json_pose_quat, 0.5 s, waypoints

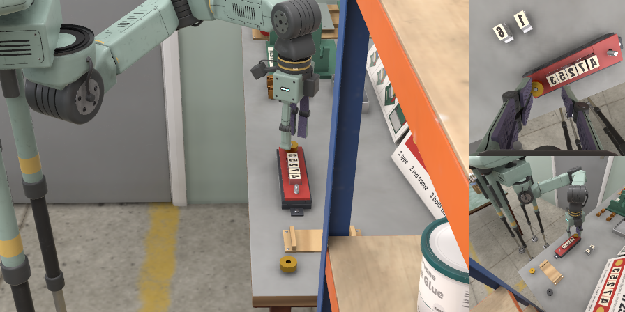R 657 -23 862, 0 0 -100, -53 -85 0, 45. Camera 421 -1228 1601, 8 84 -54, 99 -10 -1
{"arm": {"position": [0.657, -0.023, 0.862], "rotation": [0.000, -0.962, 0.273, -0.001], "gripper": 0.045}}

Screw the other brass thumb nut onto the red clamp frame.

{"arm": {"position": [0.638, -0.125, 0.863], "rotation": [-0.001, -0.969, -0.249, -0.002]}}
